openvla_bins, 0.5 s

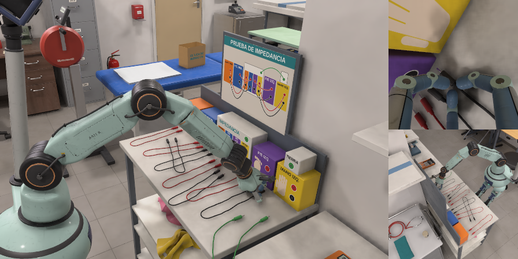R 246 243 1284, 45 60 66, -70 70 -16, 14, tips 0 -15 133, 13 7 132, -14 6 132. Camera 1677, 1 -88 -47

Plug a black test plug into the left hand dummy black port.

128 128 128 128 128 128 13 128 126 128 128 128 128 133 125 128
